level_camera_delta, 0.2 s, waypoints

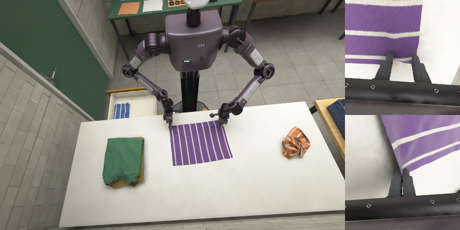R -117 1188 492, 3 83 -56, 5 -56 -83, 2. L 274 1187 524, 1 100 0, -5 0 100, 34. Base. Camera 2014, -8 89 45, 100 9 0

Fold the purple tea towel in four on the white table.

R500500500500500500498 L500509500500500500500 B500500500
